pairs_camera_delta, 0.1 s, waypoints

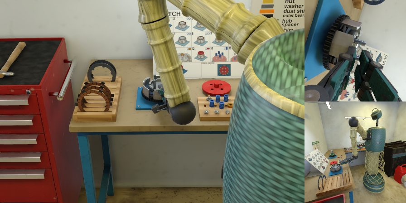R 50 -46 1586, -22 -35 91, -7 -93 -37, 10. Base. Camera 895, -3 -85 -53

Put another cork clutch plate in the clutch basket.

position x=-8 y=-11 z=-9 rotation rx=-0.5 ry=-0.3 rz=-0.6 grip=+8 | base forward=+0 left=+0 turn_left=+0.0
